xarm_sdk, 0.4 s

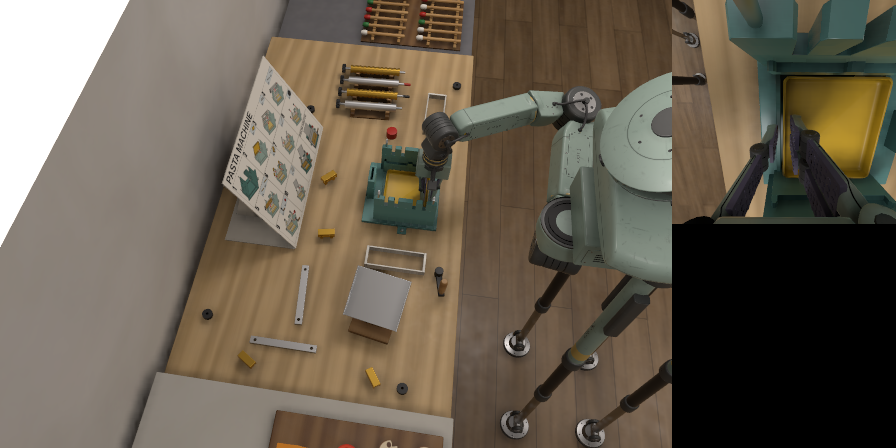R 525 -203 38, 1 0 -100, 100 0 1, 15. Base. Camera 592 764 1387, 10 -52 -85, -99 -16 -2
arm.set_servo_cartesian([525.2, -203.0, 38.3, 179.7, -0.2, 90.0])
arm.set_gripper_position(106)
base.move(0.0, 0.0, 0.0)

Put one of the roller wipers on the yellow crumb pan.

arm.set_servo_cartesian([527.9, -189.1, 112.5, 179.6, -0.2, 96.6])
